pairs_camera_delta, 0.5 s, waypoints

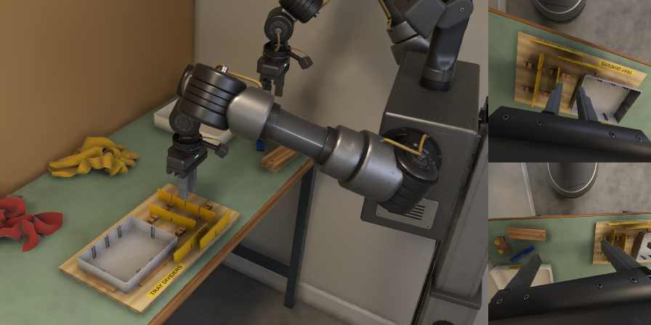R 74 -164 1517, -6 84 54, -34 49 -80, 110. L -139 68 1397, -6 84 54, -45 46 -76, 26. Camera 990, 6 -84 -54

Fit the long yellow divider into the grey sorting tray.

R: position x=+1 y=-1 z=+1 rotation rx=+0.1 ry=+0.1 rz=-0.1 | L: position x=-4 y=+19 z=+137 rotation rx=-0.1 ry=+3.3 rz=+2.2
